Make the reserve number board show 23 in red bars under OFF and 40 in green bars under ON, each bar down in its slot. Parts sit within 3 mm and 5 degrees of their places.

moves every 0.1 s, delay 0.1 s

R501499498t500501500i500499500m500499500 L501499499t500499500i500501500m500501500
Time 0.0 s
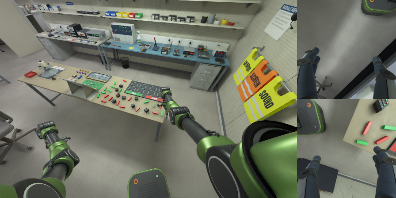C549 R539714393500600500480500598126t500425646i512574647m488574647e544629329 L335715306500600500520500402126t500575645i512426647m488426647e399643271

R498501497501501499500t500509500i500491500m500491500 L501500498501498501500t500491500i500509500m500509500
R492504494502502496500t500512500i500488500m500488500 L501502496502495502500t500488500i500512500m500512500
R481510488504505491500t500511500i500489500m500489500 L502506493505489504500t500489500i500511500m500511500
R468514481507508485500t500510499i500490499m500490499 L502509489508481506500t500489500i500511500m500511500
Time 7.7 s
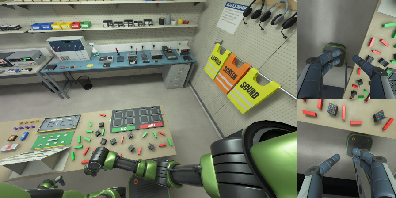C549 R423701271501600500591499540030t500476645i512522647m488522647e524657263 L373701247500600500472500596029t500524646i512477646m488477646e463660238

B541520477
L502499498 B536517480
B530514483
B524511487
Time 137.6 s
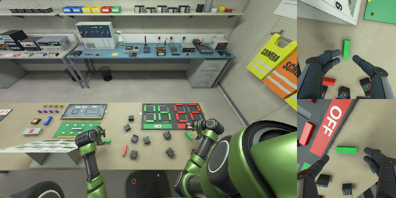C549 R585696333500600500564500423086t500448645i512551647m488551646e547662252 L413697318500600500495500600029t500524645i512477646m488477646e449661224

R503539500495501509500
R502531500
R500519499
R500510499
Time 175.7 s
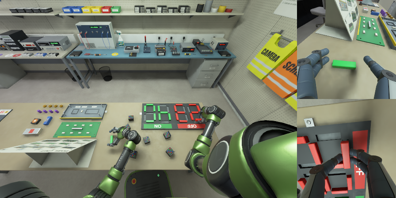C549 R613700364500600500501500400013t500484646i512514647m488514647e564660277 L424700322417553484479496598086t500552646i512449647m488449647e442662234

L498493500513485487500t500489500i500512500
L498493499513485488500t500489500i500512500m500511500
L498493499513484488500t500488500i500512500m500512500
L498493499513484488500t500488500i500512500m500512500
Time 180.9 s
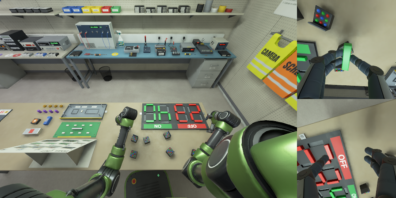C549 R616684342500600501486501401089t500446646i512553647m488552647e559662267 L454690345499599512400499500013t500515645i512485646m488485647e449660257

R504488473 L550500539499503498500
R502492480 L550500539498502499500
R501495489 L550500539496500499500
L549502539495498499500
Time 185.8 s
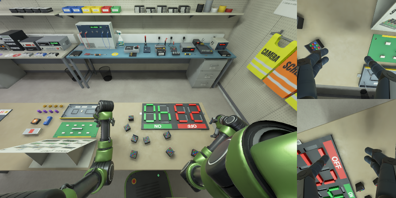C549 R618680333500600500482500402089t500446646i512553647m488552647e557662263 L417680342500600500400500498089t500554645i512448647m488448647e441658263

hold
hold
hold
hold
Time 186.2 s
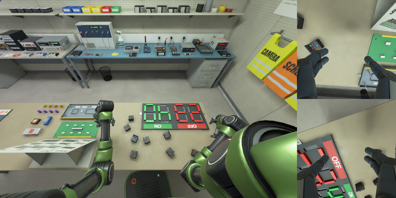C549 R618680333500600500482500402089t500446646i512553647m488552647e557662263 L417680342500600500400500498089t500554645i512448647m488448647e441658263

done
